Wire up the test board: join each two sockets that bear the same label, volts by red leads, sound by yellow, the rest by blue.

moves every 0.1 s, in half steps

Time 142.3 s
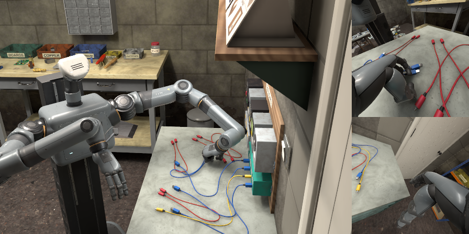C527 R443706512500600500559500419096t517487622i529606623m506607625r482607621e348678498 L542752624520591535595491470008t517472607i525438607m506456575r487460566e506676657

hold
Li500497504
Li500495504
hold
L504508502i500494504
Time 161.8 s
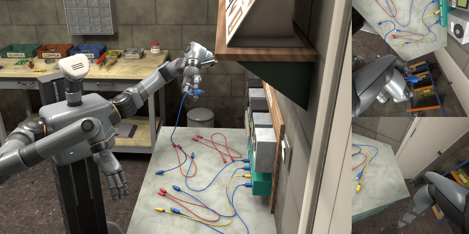C527 R444706512500600500559500419096t517487622i529606623m506607625r482607621e348677498 L519643568504498400527404503001t515467608i525444610m506455563r486457556e486661683

L570596479516494507500t505482490i499518487
L572600509514492505500t505480489i498520486
L562602535512490503500t505479488i498521485
L549604550512488501500t505481490i499519487e478510526
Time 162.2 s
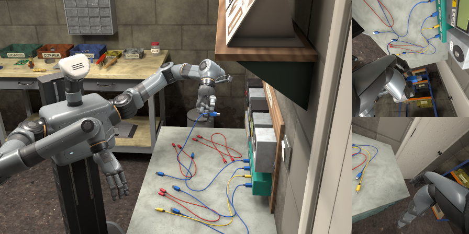C527 R444706512500600500559500419096t517487622i529606623m506607625r482607621e348677498 L534665567509509401531405495001t515467608i525444610m506455563r486457556e488661681

L534606559510486501500t505483491i499517488
L524606562508486501500t504485492i499516489
L519610566506488498500t504485493i499515490
L519610568504488498500t503490495i499511493m500500499r500499499
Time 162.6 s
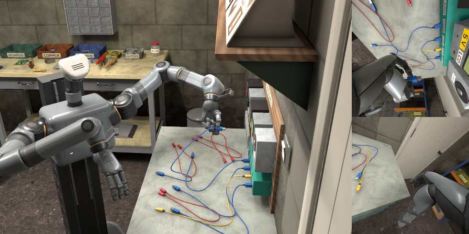C527 R444706512500600500559500419096t517487622i529606623m506607625r482607621e348678498 L541690581519514403532405492001t515467608i525444610m506455563r486457556e480662689

L517608567502488498500
L515608567500488494500e466512526
L521608566499488492500r500500501e474522524
L532606562495486488500t503488495i499512493m500500501e487524515
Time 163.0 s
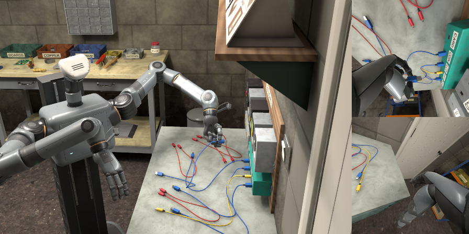C527 R444706512500600500559500419096t517487622i529606623m506607625r482607621e348678498 L546713595528513405529404495001t515467608i525444610m506455562r486456556e473665694

L556596554491486485500
L577584542491488485500t504486493i499514491e531524488
L579562522495492490500t504484492i499516489e548508471
L568540507t505482491i499517488e551492462
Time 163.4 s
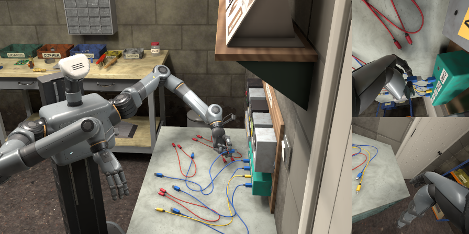C527 R444706512500600500559500419096t517487622i529606623m506607625r482607621e348677498 L561731604536504407519402503001t515467608i525444610m506455563r486457557e478669692

L544520499t505481490i499519487e538490469
L520508497t505479488i498520485e519494483
L506500498t505480489i499519486
Lt504485493i499515490m500500499r500500499
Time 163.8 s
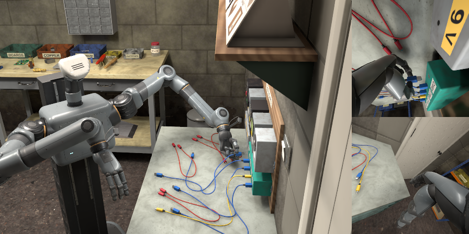C527 R444706512500600500559500419096t517487622i529606623m506607625r482607621e348677498 L567734604537504407519402503001t515467608i525444610m506455563r486457557e483667688

Lt504489495i499511493
hold
hold
hold
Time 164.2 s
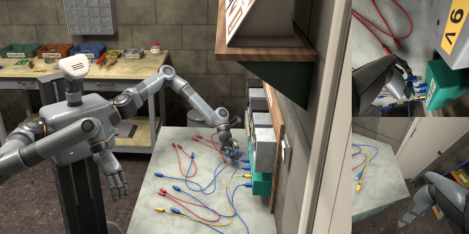C527 R444706512500600500559500419096t517487622i529606623m506607625r482607621e348677498 L567734604537504407519402503001t515467608i525444610m506455563r486457556e483667688

L506498498500498504500
L514498497499496508500
L516500495497494510500
L516500495497494508500
